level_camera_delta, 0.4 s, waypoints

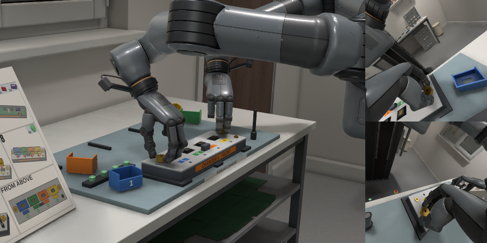R 118 410 1516, 1 100 -1, -2 -1 -100, 24, tips 17 28 123, 25 68 125, 6 69 125, -13 40 59. L -32 411 1266, 0 100 -1, -86 0 52, 25, tips 17 -26 123, 26 -69 124, 6 -66 124, -13 -40 59. Base. Camera 476, 1 26 97, 100 -4 0

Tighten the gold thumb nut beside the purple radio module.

R496499499500394501499t500500500i500499500m500499500r500500500 L500499499501395500502t501501500i500500500m500498500r500500507 B500500500
